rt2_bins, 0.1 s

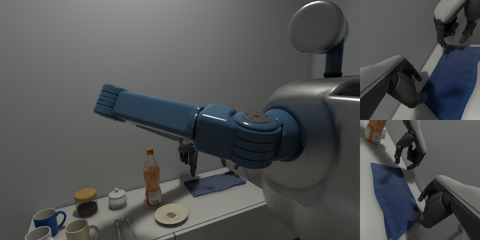R 688 -125 88, 14 1 -99, 79 60 12, 24, tips 21 35 176, 22 99 178, 9 61 106, -14 57 94, -31 55 84. L 726 95 86, -2 -2 -100, -84 54 0, 24, tips 22 -35 176, 22 -98 178, 9 -62 106, -14 -57 94, -30 -56 85. Camera -350 626 636, 90 -39 -21, -40 -91 -5

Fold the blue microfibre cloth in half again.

0 122 131 128 123 123 144 210 128 128 128 128 128 128 128 128 128 128 128 128 128 128 128 128 125 128 129 129 111 210 128 128 128 128 128 128 128 128 128 128 128 128 128 128 128
